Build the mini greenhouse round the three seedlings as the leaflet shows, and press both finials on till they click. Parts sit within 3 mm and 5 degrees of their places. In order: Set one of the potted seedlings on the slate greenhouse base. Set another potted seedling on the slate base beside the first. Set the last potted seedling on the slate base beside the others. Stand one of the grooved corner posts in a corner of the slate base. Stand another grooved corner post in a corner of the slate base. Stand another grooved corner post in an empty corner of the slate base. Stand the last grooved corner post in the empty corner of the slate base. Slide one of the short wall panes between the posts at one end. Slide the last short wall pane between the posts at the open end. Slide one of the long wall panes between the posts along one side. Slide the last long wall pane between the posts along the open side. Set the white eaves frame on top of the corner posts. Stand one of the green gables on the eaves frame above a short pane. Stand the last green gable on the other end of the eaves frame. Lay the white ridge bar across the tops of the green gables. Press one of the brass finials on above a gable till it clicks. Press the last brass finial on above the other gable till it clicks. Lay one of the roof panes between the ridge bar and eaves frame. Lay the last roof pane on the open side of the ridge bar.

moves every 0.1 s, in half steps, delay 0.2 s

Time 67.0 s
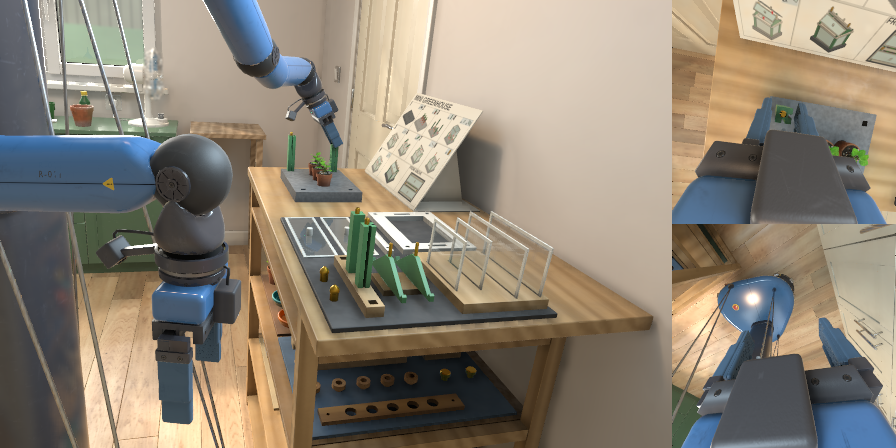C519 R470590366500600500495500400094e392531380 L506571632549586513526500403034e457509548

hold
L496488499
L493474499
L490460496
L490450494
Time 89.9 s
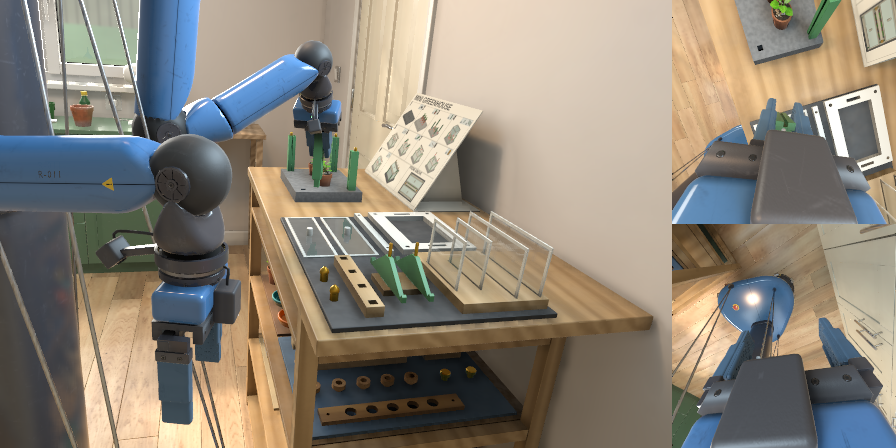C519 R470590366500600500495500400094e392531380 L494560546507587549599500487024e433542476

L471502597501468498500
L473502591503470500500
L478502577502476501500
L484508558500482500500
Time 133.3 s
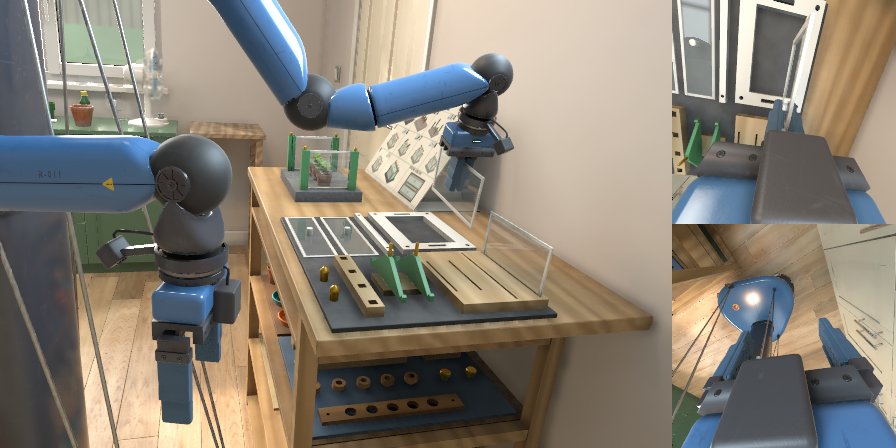C519 R470590366500600500495500400094e392531380 L563563508492595530597500526007e490526484

L464480599504500501500
L461478599
L459478598
L458480596503500500500
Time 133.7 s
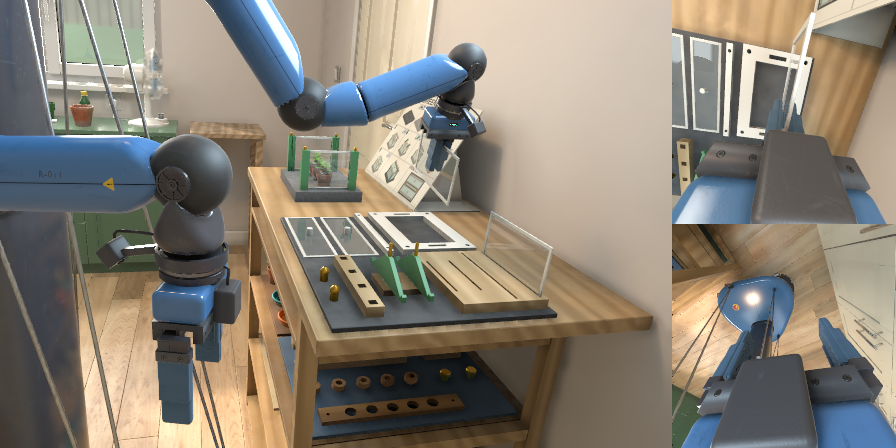C519 R470590366500600500495500400094e392531380 L556559530491594532597500525007e487527492

L455480594
L453480592500500500500
L451480592497500500500
L448480590
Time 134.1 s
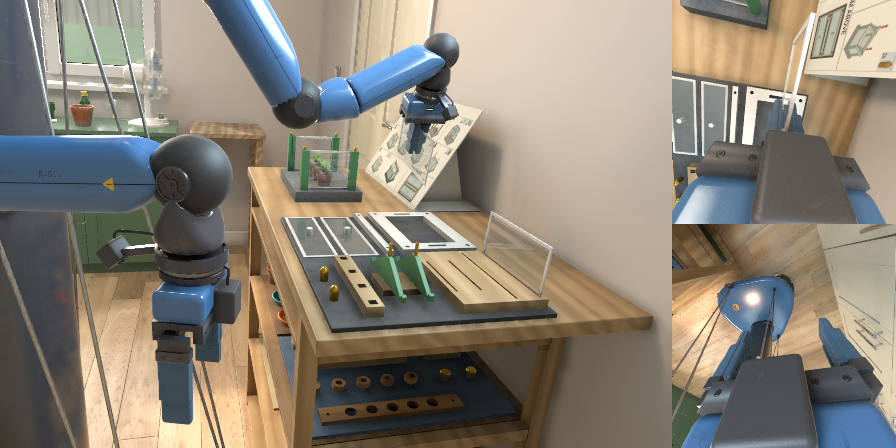C519 R470590366500600500495500400094e392531380 L546554551492594533597500525007e484528501

L446480588498500499500
L445478587496500499500
L445478587496500499500
L445480587496500499500
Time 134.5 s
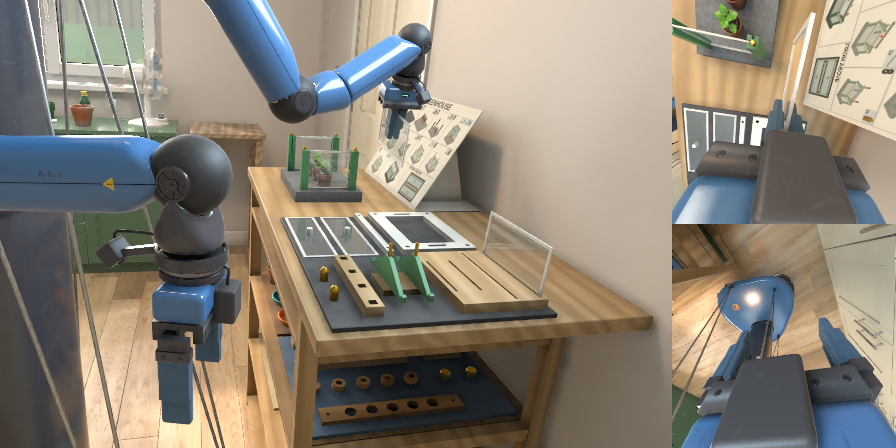C519 R470590366500600500495500400094e392531380 L535550572492595530597500525007e481526511

L442480587496500499500
L442478585496500499500
L441480582496500499500
L444482579496500499500
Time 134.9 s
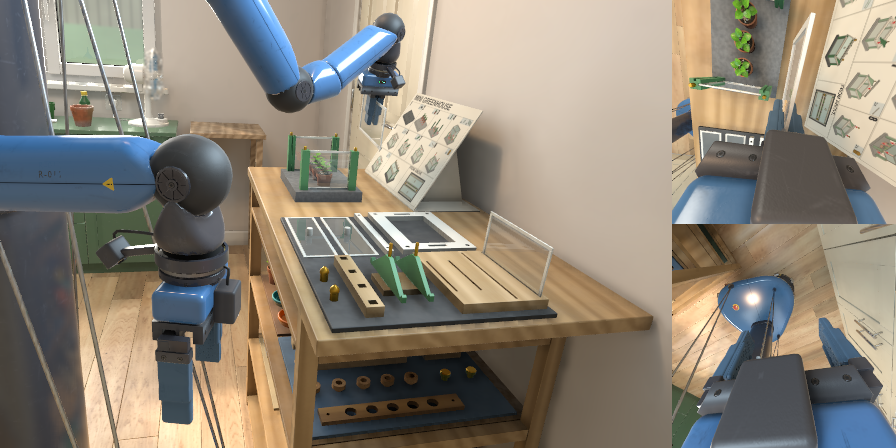C519 R470590366500600500495500400094e392531380 L523546591493596526597500525007e478522522

L452484567496500499500
L462492552496500499500
L475514534494500498500
L486532519493500496500
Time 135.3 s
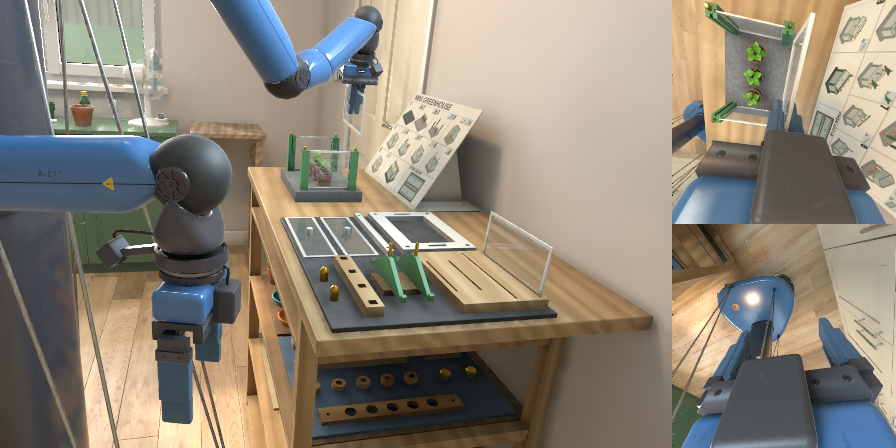C519 R470590366500600500495500400094e392531380 L512543606494597522597500525007e475517532

L493536508494500498500
L499530502496500499500
L500518500
L500506500
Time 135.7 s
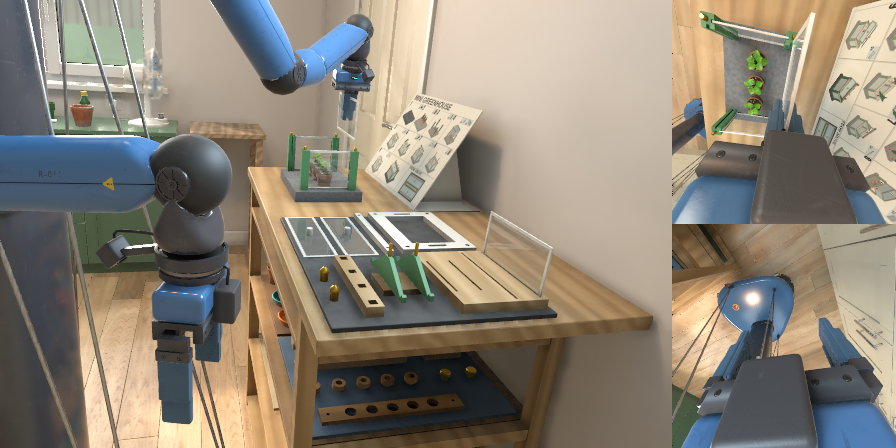C519 R470590366500600500495500400094e392531380 L511550609496598517597500525007e473516534

L500502497
L500502497
hold
hold
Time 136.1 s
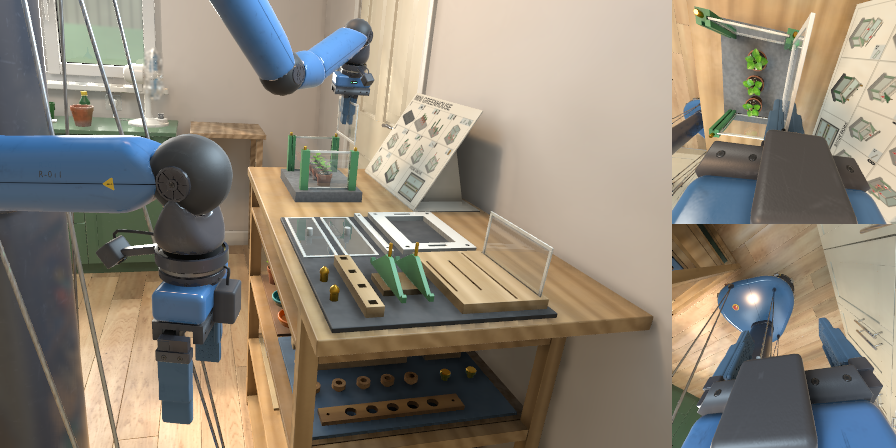C519 R470590366500600500495500400094e392531380 L511552609496598517597500525007e473517534

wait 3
L499500502
L499504502
L497508500497500500500
L497510500
L500510500
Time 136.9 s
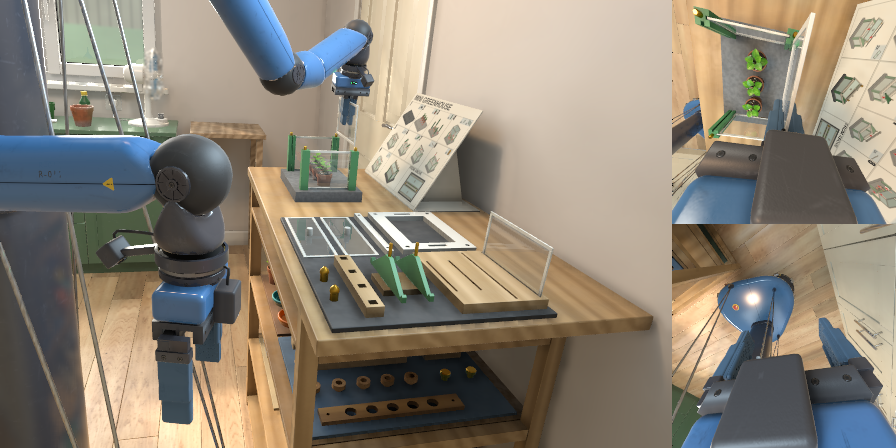C519 R470590366500600500495500400094e392531380 L511552609496598517597500525007e472516534

L500510500
L500510500
L500510500
L498508499
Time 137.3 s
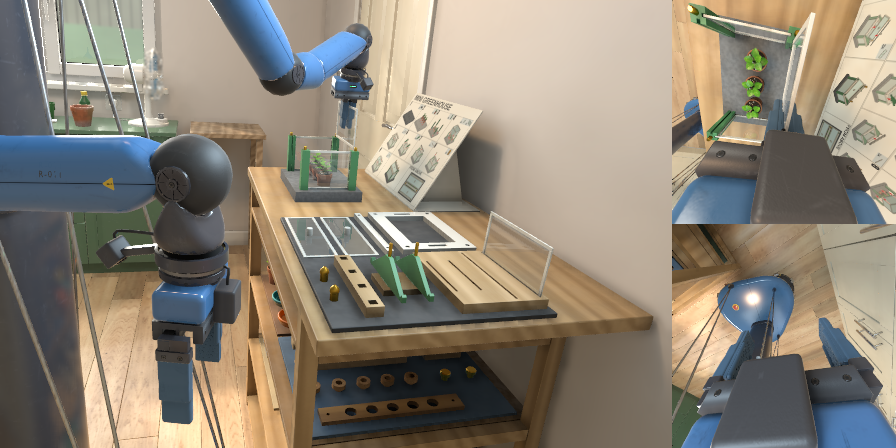C519 R470590366500600500495500400094e392531380 L510555609496599516597500525007e472517534

L498508499
L500506500
hold
hold
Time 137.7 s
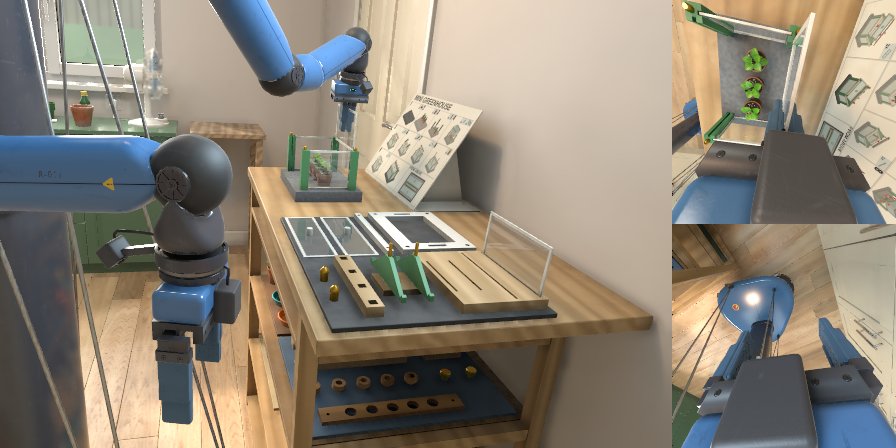C519 R470590366500600500495500400094e392531380 L510557609496599516597500525007e472517534

hold
L500512500
L500526500
L498540499
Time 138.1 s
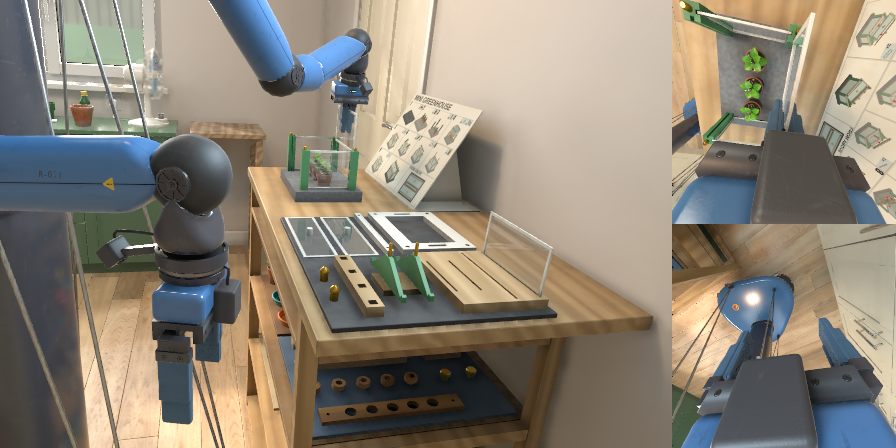C519 R470590366500600500495500400094e392531380 L510558609496599516597500525007e472517534

L500548500
L500554500
L500554500
L500552497
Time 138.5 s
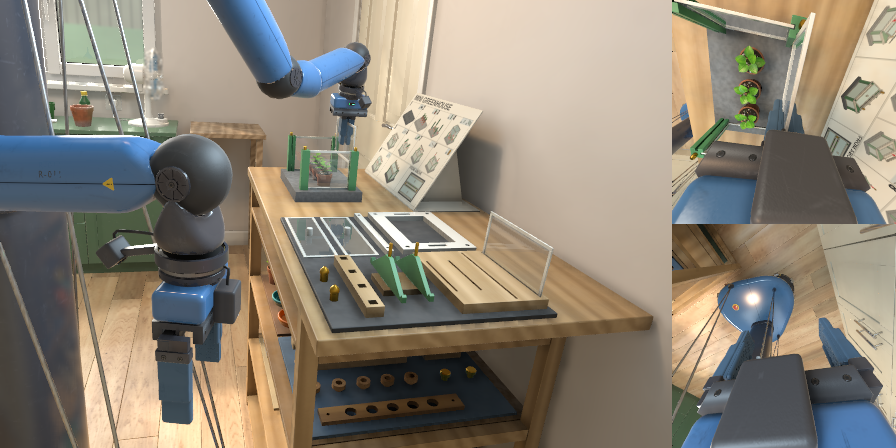C519 R470590366500600500495500400094e392531380 L510569609496599516597500525007e471518532

L500550497
L500540500
L500526500
L500512500
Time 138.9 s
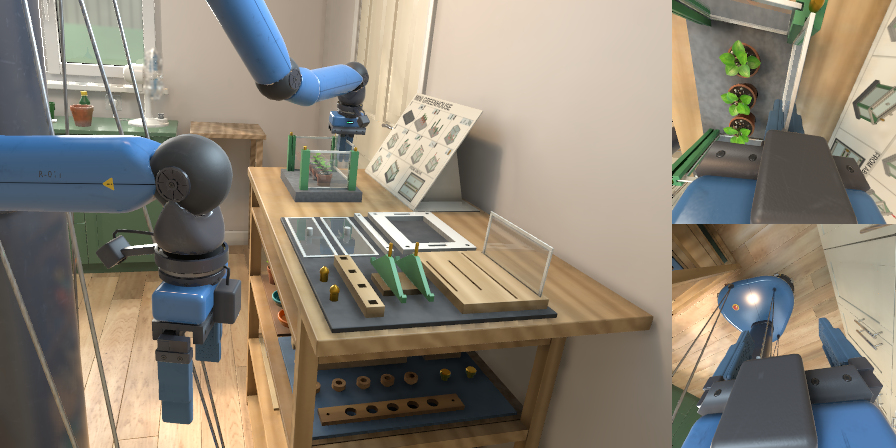C519 R470590366500600500495500400094e392531380 L510580609496599516597500525007e471519532

hold
hold
L500500500500500500511
hold
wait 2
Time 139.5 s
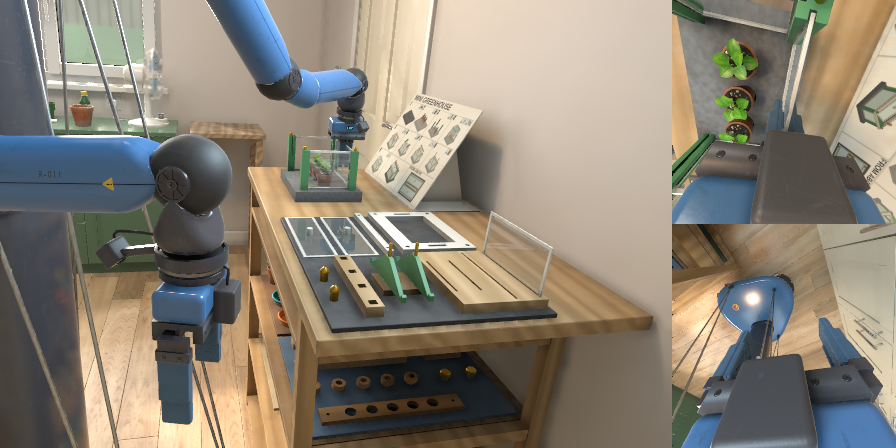C519 R470590366500600500495500400094e392531380 L510581609496599516597500525007e471519532

hold
hold
hold
hold
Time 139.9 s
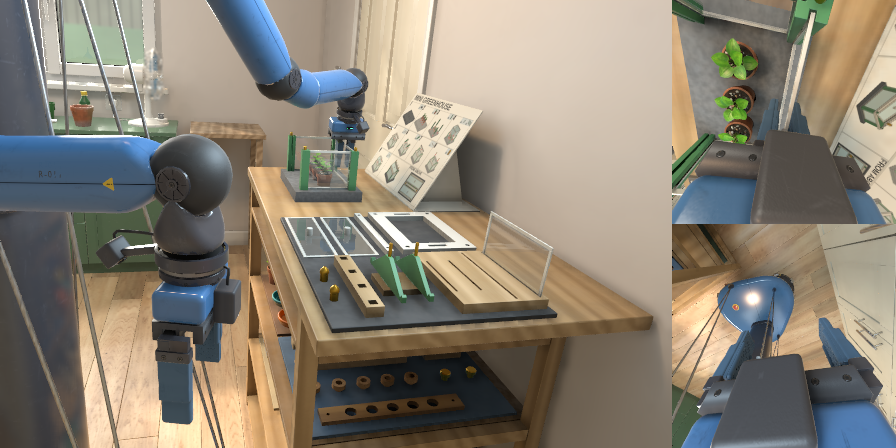C519 R470590366500600500495500400094e392531380 L510581609496599516597500525018e471519532

hold
L498486499
L500472497
L501460496
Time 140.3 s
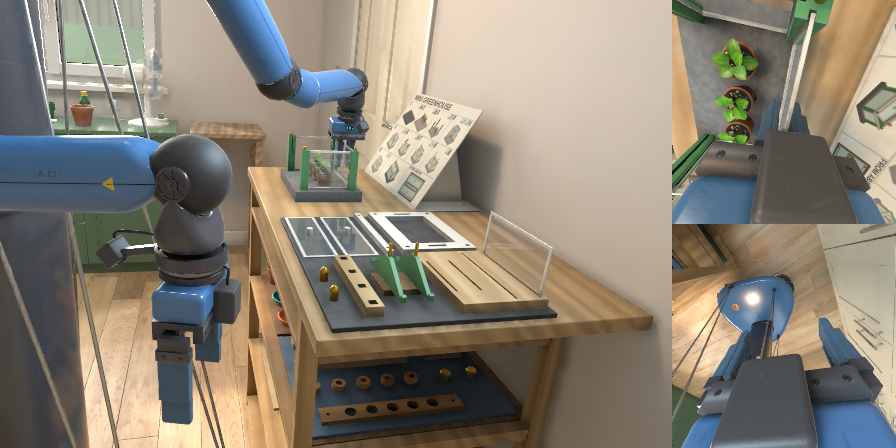C519 R470590366500600500495500400094e392531380 L510581609496599516597500525018e471519532

L501452496
L501446496
L501446496
L501444496
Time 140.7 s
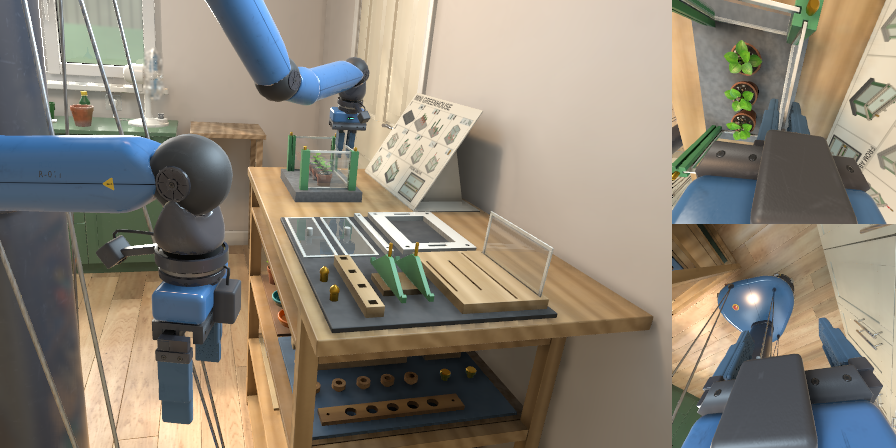C519 R470590366500600500495500400094e392531380 L510572608496599516597500525018e471519531

L502442494500502500504
L508450488500508500500
L513464479502514501500
L519482466502522501500
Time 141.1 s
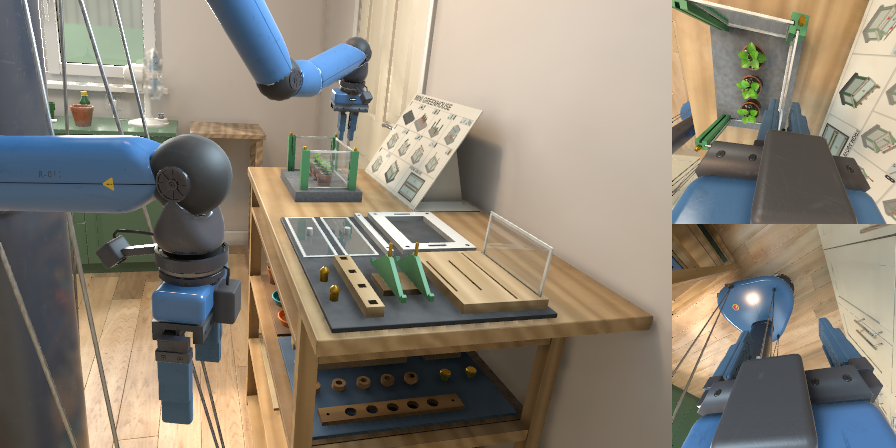C519 R470590366500600500495500400094e392531380 L511559607496598517597500524018e472519531

L526494456503528500500
L531500450504532501500
L533502447504536501500
L533502447503536500500
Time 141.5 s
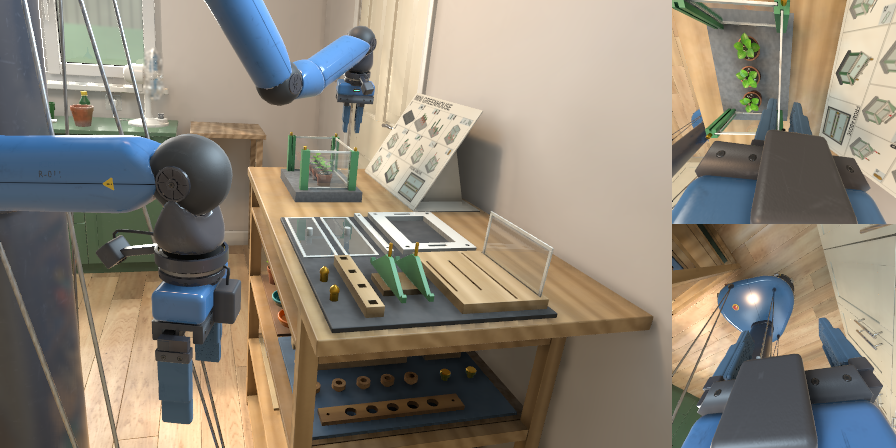C519 R470590366500600500495500400094e392531380 L516556599499598519600500506022e472523525

L532500446503536500500
L533500444504536498500
L535502445504536498500
L533502447504536498500
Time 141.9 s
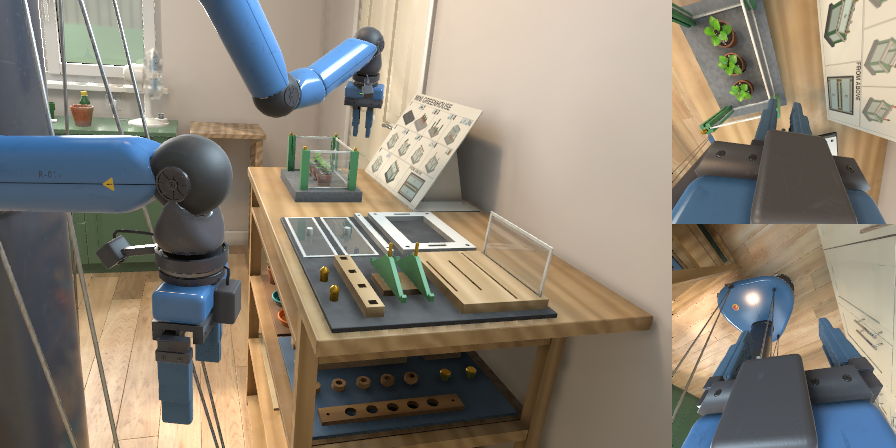C519 R470590366500600500495500400094e392531380 L523556587505597522598500478022e471528517

L533500447504536498500
L533500444503536500500
L533502444503536500500
L535502445503538497500
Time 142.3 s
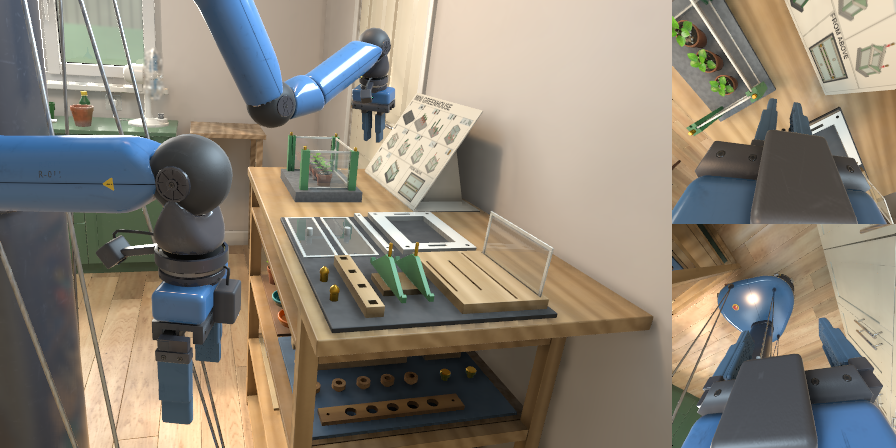C519 R470590366500600500495500400094e392531380 L530556575512597523588500452022e470531510

L533502444503538497500
L535500443503536497500
L533502444503536497500
L533502444501536496500
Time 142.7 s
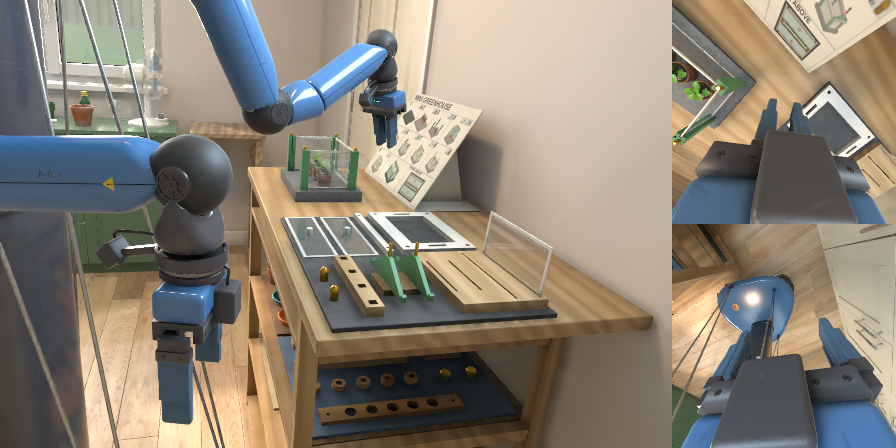C519 R470590366500600500495500400094e392531380 L537557562520596521570501429022e469534504

L535502443501536496500
L535502443503536497500
L535502443503536497500
L533502441501536496500
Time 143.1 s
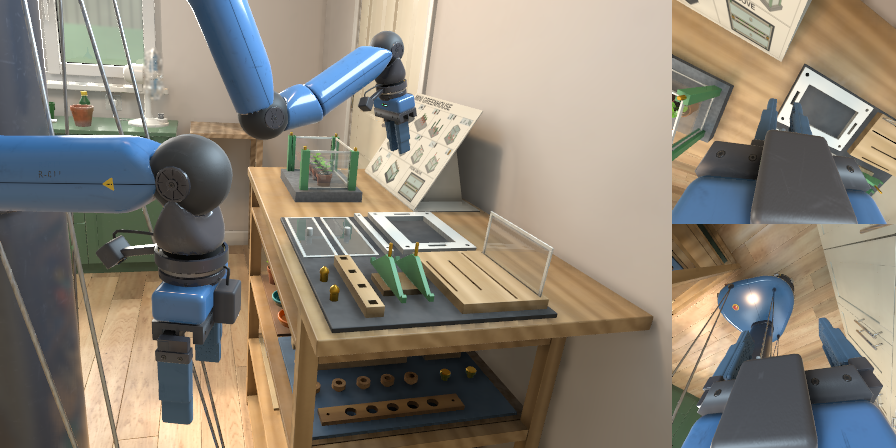C519 R470590366500600500495500400094e392531380 L545557549527595516548500412022e468535499

L533504441500536494500
L532504443501536496500
L532504443500538497500
L533504441498538496500
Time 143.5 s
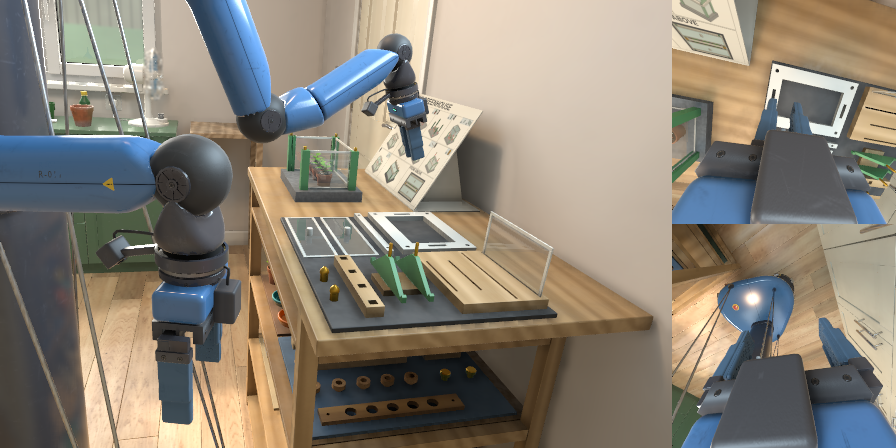C519 R470590366500600500495500400094e392531380 L552558536534594508522500403022e468536496

L535504443500536494500
L533504441501536496500
L530504441500536497500
L530506441498536496500
